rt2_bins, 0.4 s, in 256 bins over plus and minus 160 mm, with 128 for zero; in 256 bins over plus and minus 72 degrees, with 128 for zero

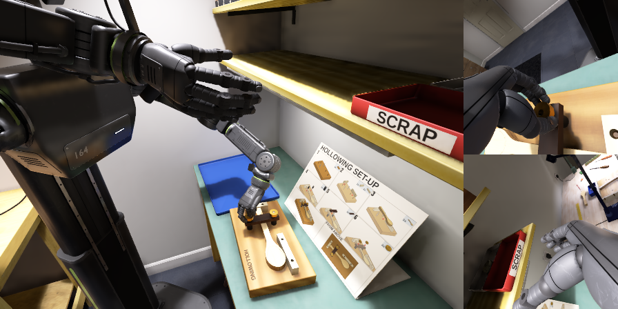R 514 -79 646, 74 65 -16, 59 -75 -30, 81, tips 13 -10 103, 18 89 104, 3 90 105, -11 90 102, -24 88 86. L 412 209 103, 1 -1 -100, 47 88 -1, 20, tips 15 -23 104, 20 -54 105, 6 -58 105, -9 -34 48, -18 -34 43. Base. Camera 619 -372 703, -34 80 -49, 93 35 -8

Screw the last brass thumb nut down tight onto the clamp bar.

0 128 128 128 128 128 128 0 128 128 128 128 128 128 128 128 128 128 128 128 128 128 128 126 129 127 128 128 128 239 128 128 128 128 128 128 128 128 128 128 128 128 128 128 128 128 128 128
